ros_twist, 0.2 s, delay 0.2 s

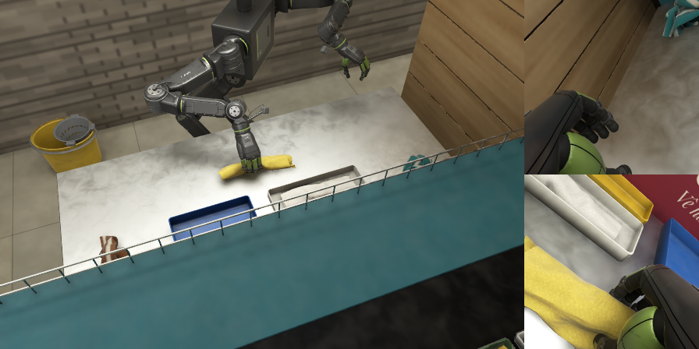R 251 -503 898, 1 4 -100, 68 -73 -2, 29, tips 15 25 124, 21 69 125, 4 68 125, -13 65 122, -28 66 109. L 497 0 1001, 17 0 -98, -98 5 -17, 41, tips 15 -19 124, 21 -75 125, 4 -75 125, -12 -75 121, -27 -77 110. Base. Camera 706 -1508 2164, -25 59 -77, 93 36 -2

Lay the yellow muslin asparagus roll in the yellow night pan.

right_twist: {linear: {x: -0.002, y: 0.000, z: 0.014}, angular: {x: 0.00, y: 0.00, z: 0.00}}
right_gripper: {position: 0.020}
right_thumb: {thumb_x: 0.000, thumb_y: 0.005, thumb_z: 0.000}
right_index: {index_x: 0.000, index_y: 0.000, index_z: 0.000}
right_middle: {middle_x: 0.000, middle_y: 0.000, middle_z: 0.000}
right_ring: {ring_x: 0.000, ring_y: -0.005, ring_z: -0.001}
right_little: {little_x: 0.002, little_y: -0.005, little_z: 0.000}
left_twist: {linear: {x: 0.000, y: 0.000, z: 0.000}, angular: {x: 0.00, y: 0.00, z: 0.00}}
left_gripper: {position: 0.041}
left_thumb: {thumb_x: 0.000, thumb_y: 0.000, thumb_z: 0.000}
left_index: {index_x: 0.000, index_y: 0.000, index_z: 0.000}
left_middle: {middle_x: 0.000, middle_y: 0.000, middle_z: 0.000}
left_ring: {ring_x: 0.000, ring_y: 0.000, ring_z: 0.000}
left_little: {little_x: 0.000, little_y: 0.000, little_z: 0.000}
cmd_vel: {linear: {x: 0.000, y: 0.000}, angular: {z: 0.00}}
